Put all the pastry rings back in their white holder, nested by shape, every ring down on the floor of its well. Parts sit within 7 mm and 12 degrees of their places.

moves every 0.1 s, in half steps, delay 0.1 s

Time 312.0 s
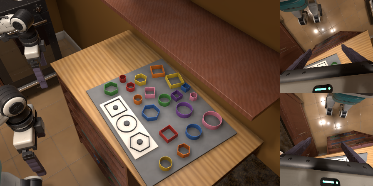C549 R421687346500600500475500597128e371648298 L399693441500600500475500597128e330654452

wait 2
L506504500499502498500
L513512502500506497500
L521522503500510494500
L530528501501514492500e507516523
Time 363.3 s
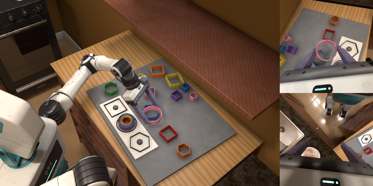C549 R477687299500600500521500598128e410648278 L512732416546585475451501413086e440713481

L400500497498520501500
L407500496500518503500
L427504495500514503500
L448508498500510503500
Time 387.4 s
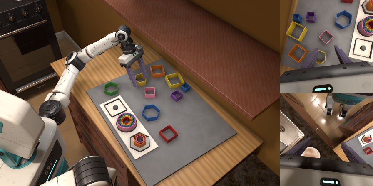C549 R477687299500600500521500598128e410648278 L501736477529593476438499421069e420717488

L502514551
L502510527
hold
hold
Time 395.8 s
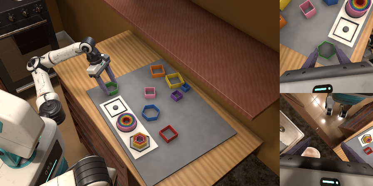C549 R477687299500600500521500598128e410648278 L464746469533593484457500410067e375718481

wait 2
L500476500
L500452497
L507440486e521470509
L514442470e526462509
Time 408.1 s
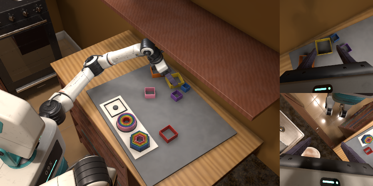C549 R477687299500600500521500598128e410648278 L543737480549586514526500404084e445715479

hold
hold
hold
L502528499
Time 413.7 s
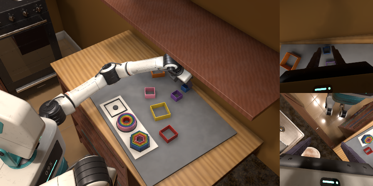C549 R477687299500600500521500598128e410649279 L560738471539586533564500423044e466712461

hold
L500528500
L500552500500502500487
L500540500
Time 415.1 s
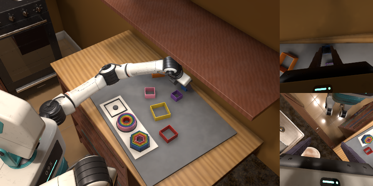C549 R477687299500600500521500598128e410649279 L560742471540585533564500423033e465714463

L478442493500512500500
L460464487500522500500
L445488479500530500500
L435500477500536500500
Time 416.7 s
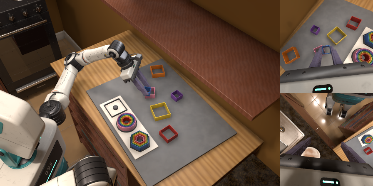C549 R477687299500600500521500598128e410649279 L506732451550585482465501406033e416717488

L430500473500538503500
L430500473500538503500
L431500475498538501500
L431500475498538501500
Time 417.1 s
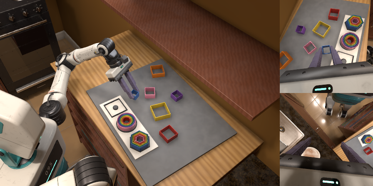C549 R477687299500600500521500598128e410649279 L492732446543585470443500418033e408718489

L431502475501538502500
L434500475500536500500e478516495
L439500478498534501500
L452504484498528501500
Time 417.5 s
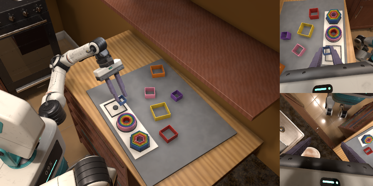C549 R477687299500600500521500598128e410648279 L477732440534585459422501437031e400721488

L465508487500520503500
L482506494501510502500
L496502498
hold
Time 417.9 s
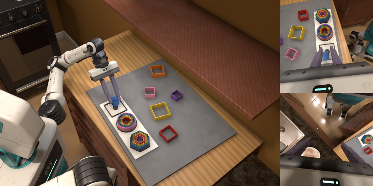C549 R477687299500600500521500598128e410648278 L471733438528585456415500448031e397722488

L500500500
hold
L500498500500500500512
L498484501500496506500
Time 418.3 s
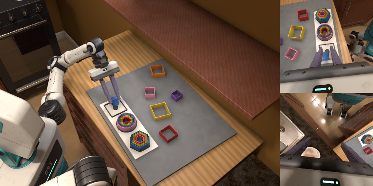C549 R477687299500600500521500598128e410648278 L471733438528585456415500447031e397722488

L498466504499490511500
L500472506499484517500
L498490507498480523500
L497500508498476528500
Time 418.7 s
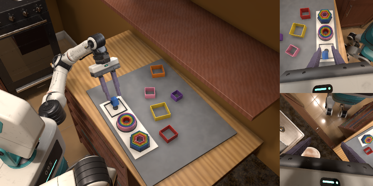C549 R477687299500600500521500598128e410648278 L470728440521588458422489438043e404719489

L497500508498476528500
L497500508498476528500
L497500508498474528500
L497500508498474528500
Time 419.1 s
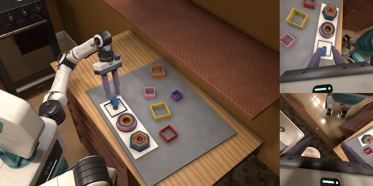C549 R477687299500600500521500598128e410648278 L469728441510591459440472425043e410717489

L497500508498476528500e516480497
L497500508498476528500e503468497
Re501504502 L497500508498476528500e497462497
L497502508498476528500e499464496
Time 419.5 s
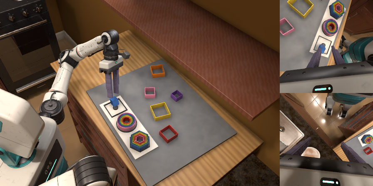C549 R477687299500600500521500598128e410647278 L469728443499591458459461417043e412713488

L497502508499476530500e503464495
L497500508498476528500e498462494
L495500510498474528500e498468494
L497500508498474528500e500472494
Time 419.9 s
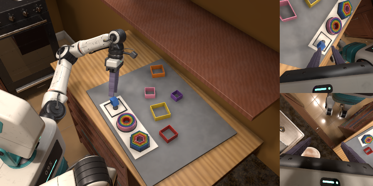C549 R477687299500600500521500598128e410648278 L468728445485588455489453412043e412703487

L497500508499476527500e502468493
L497500508499476527500e501466492
L497500508498476528500e502468490
L497500508498476528500e505470490
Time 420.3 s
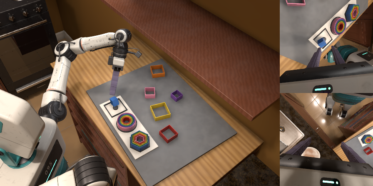C549 R477687298500600500522500598128e410648278 L467728447476583450516453413043e413696485

L497500508498476528500e504468489
L497500508498476528500e504470489
L498500507498476525500e506472489
L500506506499482520500e502476490
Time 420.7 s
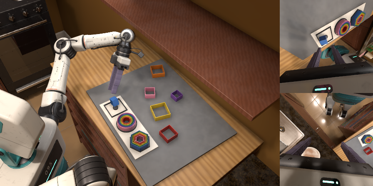C549 R477687299500600500521500598128e410648278 L467728449469577444538457418043e414691483

L498512504499488514500
L497510503499492508500e502490496
hold
hold
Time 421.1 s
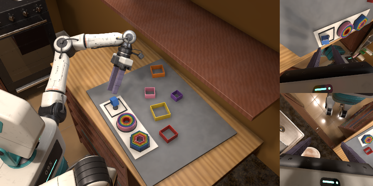C549 R477687299500600500521500598128e410648278 L466730449467573441549460423043e414687482

hold
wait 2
L503516495e502492496
L505532488e502484493
L507536486e505492496
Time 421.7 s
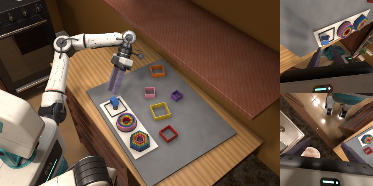C549 R477687299500600500521500598128e410648278 L467732449467574441549460422043e414686481

L507536486
L508534488
L506528489500500500488
L505518493
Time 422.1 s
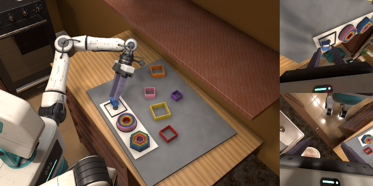C549 R477687299500600500521500598128e410648278 L468740446467574441549460422043e416687482

L502508499
L500504500
hold
hold
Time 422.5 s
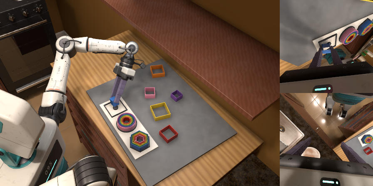C549 R477687299500600500521500598128e410648278 L468741445467574441549460423033e416688482

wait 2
L500476500
L500452500
L500444500500502494500
L500450497501506489500
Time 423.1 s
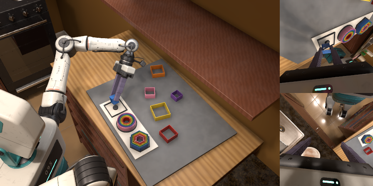C549 R477687299500600500521500598128e410648278 L468735445467574441549460422033e415685481

L500468497500510482500
L502490499499514474500
L502500499498516470500
L500502497498518470500
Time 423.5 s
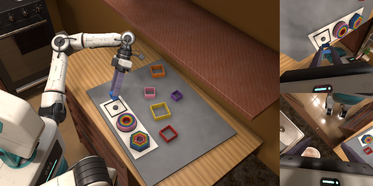C549 R477687299500600500521500598128e410648278 L469729445474579444535453419033e410686481

L500500497498518470500
L502500496499518469500
L502500496499516469500
L500500497499516469500
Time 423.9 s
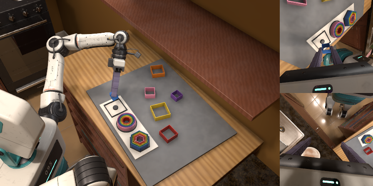C549 R477687299500600500521500598128e410648278 L469729444486583446511447416033e403689483

L502500499499518469500
L502500496499518469500
L500500497499516469500
L500500497499516469500
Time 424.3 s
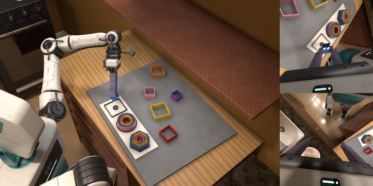C549 R477687299500600500521500598128e410648278 L469729443500584446487447416033e396692483

L500500497498518470500
L502500496498518470500
L502500496499516469500
L500500497499516469500
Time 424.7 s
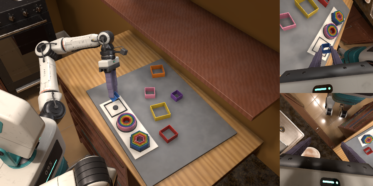C549 R477687299500600500521500598128e410648278 L469729442513582444464452420033e388697483

L500498497499516469500
L500498497499518469500
L500500497499518469500
L502500496499516469500
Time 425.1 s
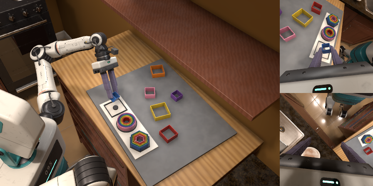C549 R477687299500600500521500598128e410648278 L469729442524578442445461426033e383702483

L502498496499516469500
L500498497498518470500
L500500497498518470500
L500500497499516469500
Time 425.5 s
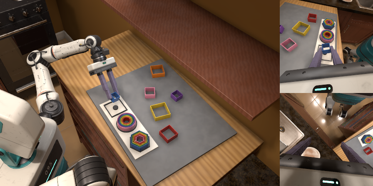C549 R477687299500600500521500598128e410648278 L470729441534570438428476434033e377709482

L500498497501516470500
L500502497501516473500
L500518497500512479500
L500530497500508484500
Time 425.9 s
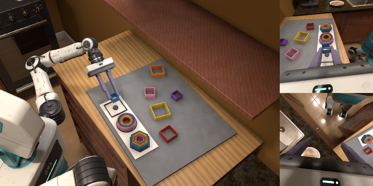C549 R477687299500600500521500598128e410648278 L470730440541561432416496445033e372719480

L499522498499504493500
L500508500
L500502500500500500500
hold
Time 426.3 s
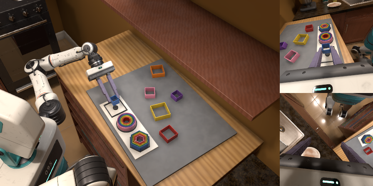C549 R477687299500600500521500598128e410648278 L470734440543558431415500448033e371721480

hold
L500508500501502502500
L500518500
L503524500501502502500
L500528500
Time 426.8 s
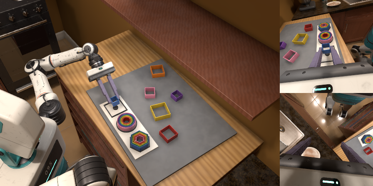C549 R477687299500600500521500598128e410648278 L470736440542559431414500448033e371721480

L500534500
L500534500500500500509
L500522500
L500510500
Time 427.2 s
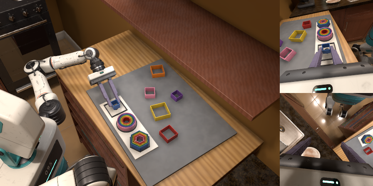C549 R477687299500600500521500598128e410648278 L470743440541559430414499449033e370722479

hold
hold
hold
hold
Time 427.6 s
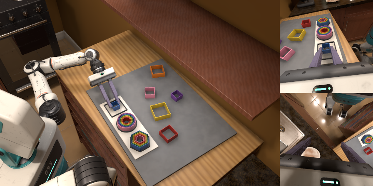C549 R477687299500600500521500598128e410648278 L470744440541559431414500449033e370722479

hold
hold
L500472500
L504450502500500500510
L522460505503498500500
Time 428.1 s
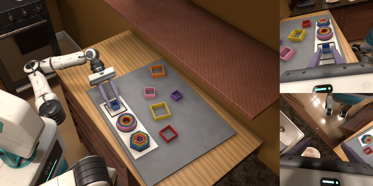C549 R477687299500600500521500598128e410648278 L470741440541559431414500449042e370721479

L545480509505498503500
L570492514508498506500e574480531
L589498518511496506500e594484533
L599500520512496508500
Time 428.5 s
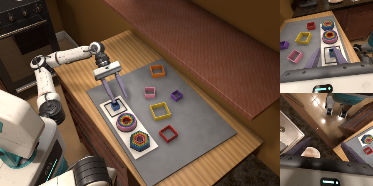C549 R477687299500600500521500598128e410648278 L482735442540564434415499448052e387716486

L600502522512496508500
L600502522512496508500
L602500523514494507500
L603502522514494507500
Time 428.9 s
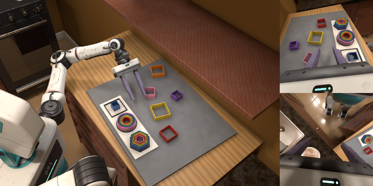C549 R477687299500600500521500598128e410648278 L501735446537571440416498446052e406714489

L603502522514494507500
L602502523514494507500
L602500523514496507500
L599500523514496507500
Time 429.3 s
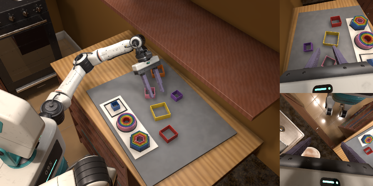C549 R477687299500600500521500598128e410648278 L524736451534579449418499443052e434717484

L591502520512496505500
L572508517511496504500
L551514514510496502500
L526508509
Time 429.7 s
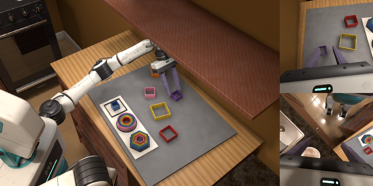C549 R477687298500600500521500598128e410648278 L544737455530584456419499441052e460714468

L508502506
hold
hold
L501526502
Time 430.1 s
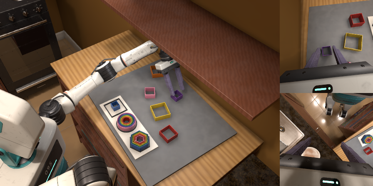C549 R477687299500600500521500598128e410648278 L547738456531585458419500441052e460714468

L501550502501498502487
L501540502
L500514500
hold
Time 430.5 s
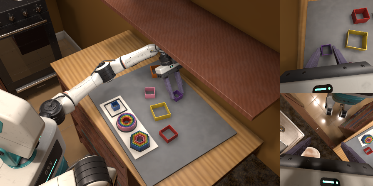C549 R477687299500600500521500598128e410648278 L547745456531585458420500440041e458717470

L500502500
hold
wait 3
L500478500
L497452500
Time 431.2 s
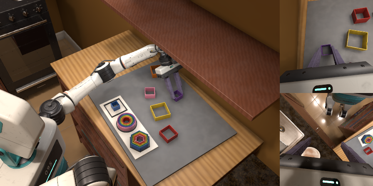C549 R477687299500600500521500598128e410648278 L547745456531586458420500440042e458717470

L485438495e499470498
L468440491
L441462487499502498500
L416488482499504498500
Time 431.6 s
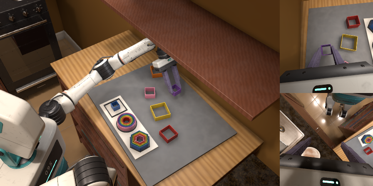C549 R477687298500600500521500598128e410648278 L542732454531585458420500440042e458712470

L402500479500504500500
L396500474498504501500
L394500472498506501500
L394502475
